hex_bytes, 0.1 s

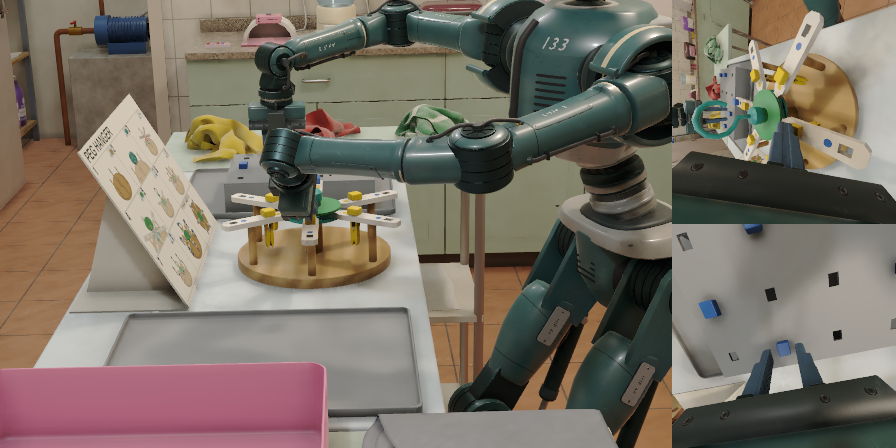R -131 600 2165, 0 100 2, 100 0 0, 32. L -58 567 1766, 16 65 75, -12 76 -64, 0. Base. Camera 697, -1 32 95, 100 3 0

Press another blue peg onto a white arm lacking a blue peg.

7FA7F7847800800800B62800800800800800800FF9800800800
